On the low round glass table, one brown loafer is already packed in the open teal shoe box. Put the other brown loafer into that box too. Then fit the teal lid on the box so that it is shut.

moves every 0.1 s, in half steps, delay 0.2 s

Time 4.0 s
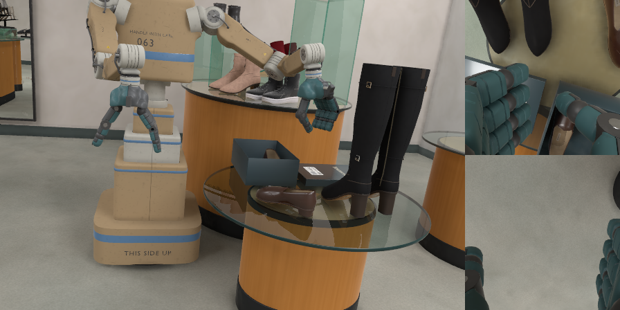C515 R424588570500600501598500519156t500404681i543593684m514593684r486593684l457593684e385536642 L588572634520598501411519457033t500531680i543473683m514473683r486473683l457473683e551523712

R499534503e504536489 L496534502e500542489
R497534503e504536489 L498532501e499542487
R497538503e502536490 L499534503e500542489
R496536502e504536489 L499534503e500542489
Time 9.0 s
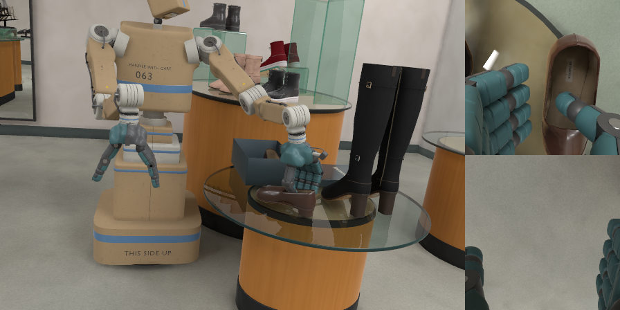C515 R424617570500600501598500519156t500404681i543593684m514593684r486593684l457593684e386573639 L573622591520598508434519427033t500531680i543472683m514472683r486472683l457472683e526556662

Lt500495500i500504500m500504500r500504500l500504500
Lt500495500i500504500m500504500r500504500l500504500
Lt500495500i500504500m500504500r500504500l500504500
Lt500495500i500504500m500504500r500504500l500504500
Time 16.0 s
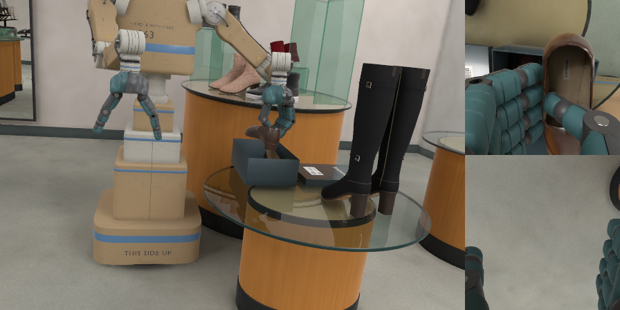C515 R424577570500600500598500519156t500404681i543593684m514593684r486593684l457593684e385526641 L550584654504600500404504472000t500513680i543490683m514490683r486490683l457490683e545529736

L485510546511508500500
L491504524
L497496508
L499494503
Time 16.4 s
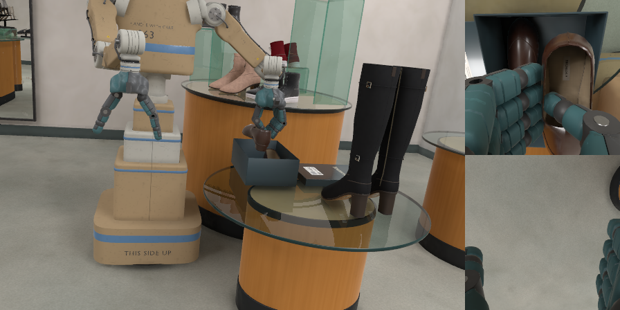C515 R424577570500600500598500519156t500404681i543593684m514593684r486593684l457593684e385526641 L545587667505600508402506482000t500513680i543490683m514490683r486490683l457490683e543530744

hold
L499494503503500501500
L495496504505498507500t500480490i500510495m500510496
L493498505508496512500
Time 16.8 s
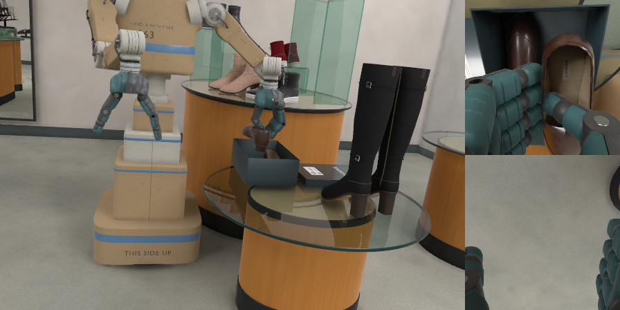C515 R424577570500600500598500519156t500404681i543593684m514593684r486593684l457593684e385526641 L545588668505599509402507483000t500513680i543490683m514490683r486490683l457490683e543530745

L492502508508496514500
L492508508506496515500
L491530504505498511500
L490552502502498505500
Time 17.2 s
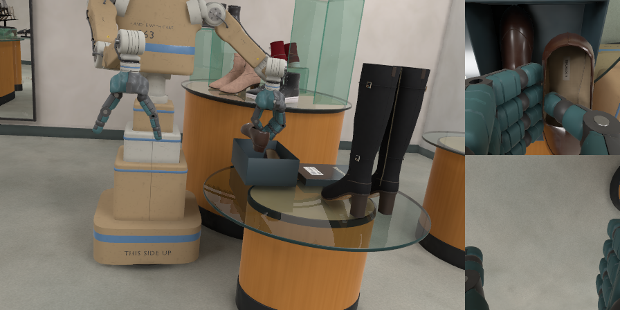C515 R424577570500600500598500519156t500404681i543593684m514593684r486593684l457593684e385526641 L544589669498599514402501481000t500513680i543490683m514490683r486490683l457490683e543530743

L488560503
L491560504
L492556508
L493552510
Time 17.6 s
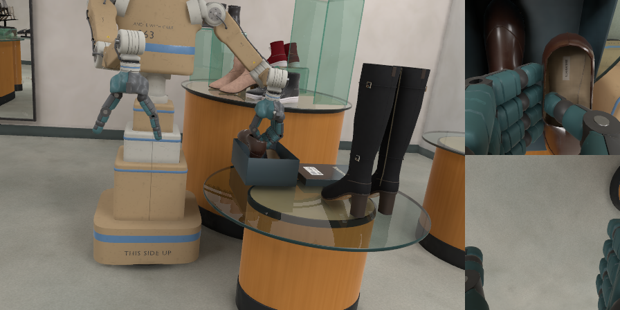C515 R424577570500600500598500519156t500404681i543593684m514593684r486593684l457593684e385526641 L542600670492598516402496479000t500513680i543490683m514490683r486490683l457490683e537537741

L491548510500500500500
L493544510
L494534507
L496524502
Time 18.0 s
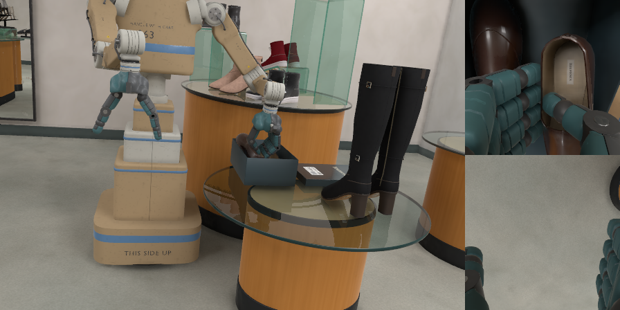C515 R424577570500600500598500519156t500404681i543593684m514593684r486593684l457593684e385526641 L541611671492598517402495479000t500513679i543490683m514490683r486490683l457490683e530543741

L497522499
L499524498
L500516500
Lt500479490i500508497m500508497
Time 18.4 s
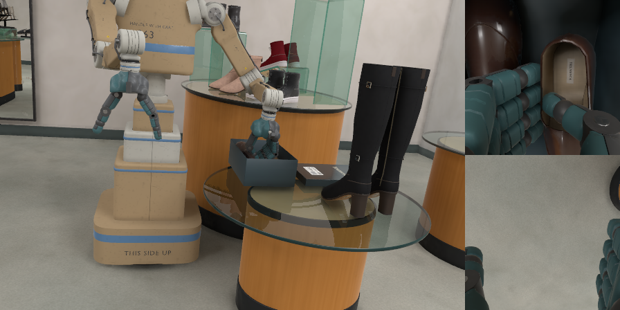C515 R424577570500600500598500519156t500404681i543593684m514593684r486593684l457593684e385526641 L540619672492598516402495480000t500512679i543490683m514490683r486490683l457490683e527546742

hold
hold
L500508500t500489495i500504498m500504498r500504498l500504498
Lt500501500i500501500m500501500r500501500l500501500
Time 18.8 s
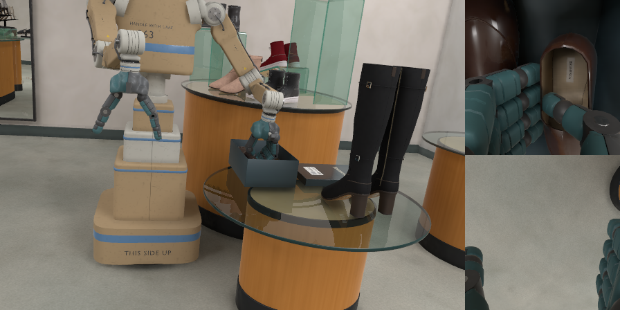C515 R424577570500600500598500519156t500404681i543593684m514593684r486593684l457593684e386526641 L540621672491598516402494480000t500512679i543490683m514490683r486490683l457490683e527546742

Li500499500m500499500r500499500l500499500
Lt500502500i500498500m500498500r500498500l500498500
L500508500t500502500i500497500m500497500r500497500l500498500
Lt500502500i500497500m500497500r500497500l500497500
Lt500506500i500494500m500494500r500494500l500494500
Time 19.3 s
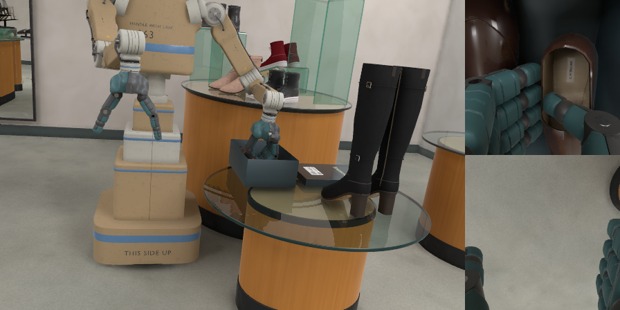C515 R424577570500600500598500519156t500404681i543593684m514593684r486593684l457593684e386526641 L540621672490598516402494480000t500514679i543488683m514488683r486488683l457488683e527546742

Lt500506500
Lt500507500l500495500
Lt500506501l500495501
L501486502t500502501r500497501
